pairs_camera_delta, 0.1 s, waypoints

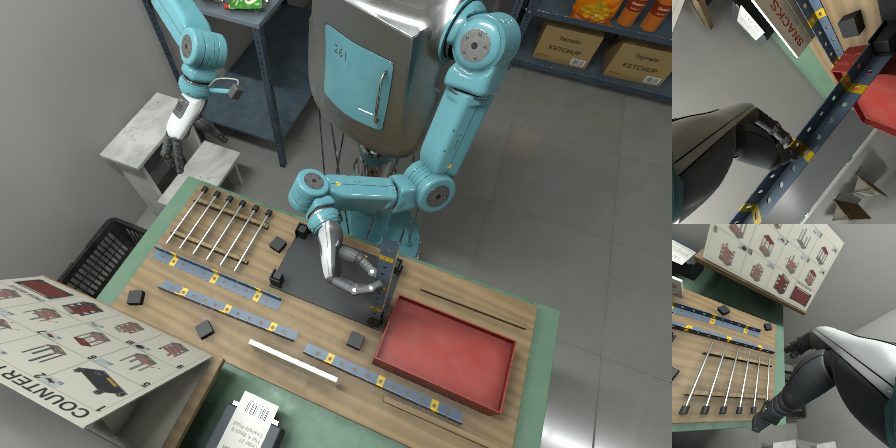R -297 -157 894, 11 51 85, -77 59 -26, 96, tips 15 -12 123, 21 106 124, 4 106 125. L 74 106 735, 89 38 -27, 44 -86 25, 0, tips 17 -41 124, 23 -54 126, 4 -50 125. Base. Camera 1785, -1 -51 -86

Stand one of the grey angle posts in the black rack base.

R: position x=+0 y=+0 z=+0 | L: position x=+0 y=+4 z=+6 thumb thumb_x=+2 thumb_y=-23 thumb_z=-10 index index_x=-2 index_y=+12 index_z=-5 middle middle_x=+1 middle_y=+10 middle_z=-5
